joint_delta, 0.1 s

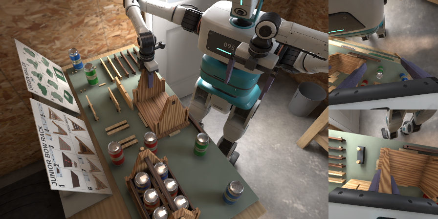R joints 123 76 -123 134 -85 85 -100, 318 -302 129, 0 -1 -100, 40 92 -1, 20. L joints 138 41 -93 122 -45 94 -98, 273 136 334, 0 0 -100, 0 100 0, 128. Torso joints 390. Base. Camera 945 258 967, -50 -37 -78, -60 80 0

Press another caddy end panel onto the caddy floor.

R498501501497504499496480 L499501500502499499500500 B500500500
